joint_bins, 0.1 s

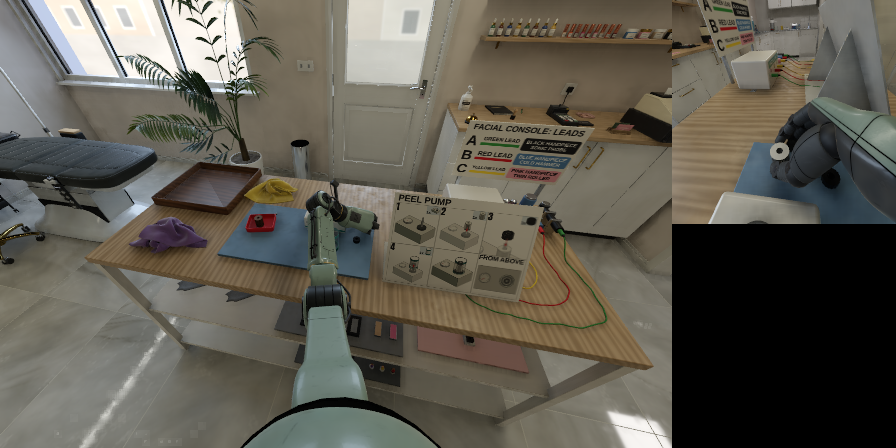R joints -7 48 56 -49 -88 123, 852 -79 49, 59 -19 -79, -31 -95 0, 27, tips 19 31 148, 31 76 150, 8 77 150, -14 49 79. Torso joints 553. Camera 114 4 691, 75 3 -66, 4 -100 0

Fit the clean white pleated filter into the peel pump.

128 127 131 129 128 125 25 128 128 128 128 128 128 128 126 128 128 128 128 128
